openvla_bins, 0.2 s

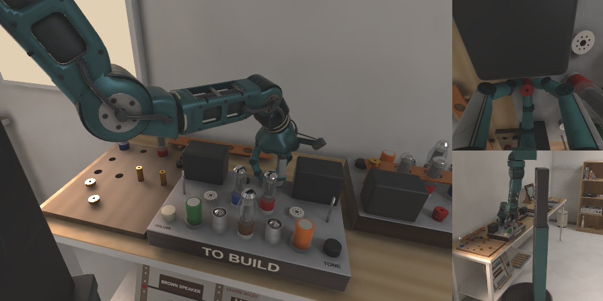R 113 70 674, -2 85 52, -76 32 -56, 21, tips 0 -19 152, 15 9 153, -17 10 153. Base. Camera 497, 2 -85 -52

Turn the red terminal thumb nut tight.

128 128 128 128 128 128 41 128 125 128 130 130 128 125 130 127 128 128 128
